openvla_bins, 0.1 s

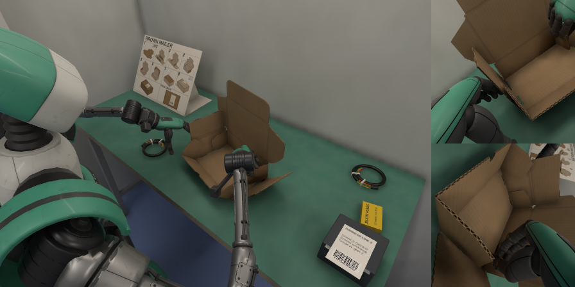R 113 92 843, 59 44 68, -48 -48 73, 0, tips 18 39 124, 21 53 125, 4 51 125, -11 39 116, -28 50 109. L -117 5 962, 31 77 56, -87 47 -17, 90, tips 15 6 124, 21 -99 125, 4 -100 125, -12 -100 121, -28 -99 105. Base. Camera 668, -5 -77 -63

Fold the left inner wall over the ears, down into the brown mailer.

128 128 128 128 128 128 0 128 128 128 128 128 128 128 128 128 128 128 128 128 128 128 130 130 125 129 117 120 240 128 128 128 128 128 128 128 128 128 128 128 128 128 128 128 128 128 128
